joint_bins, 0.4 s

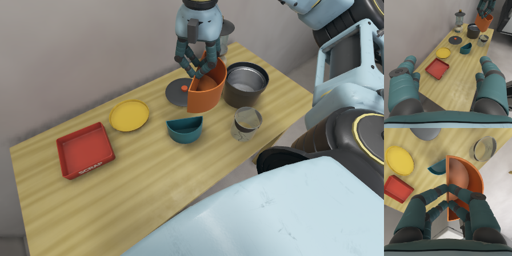R joints 94 64 -66 121 -74 112 21, 376 -241 360, 0 0 -100, -77 -64 0, 0, tips 19 -6 130, 19 7 131, -19 6 131, -19 -7 131. L joints -7 58 55 129 -58 89 -115, 350 280 450, 45 -76 -47, -87 -49 -5, 112, tips 19 66 131, 19 -66 131, -19 -66 131, -19 66 131. Torso joints 767. Base. Head -35 58. Camera 109 -39 633, 43 -30 -85, -57 -82 0

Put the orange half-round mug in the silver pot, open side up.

168 143 86 76 116 132 16 0 128 128 128 128 128 128 128 128 128 128 128 128 128 128 128 128 128 128 128 255 128 128 128 128 128 128 128 128 128 128 128 128 128 128 128 128 128 128
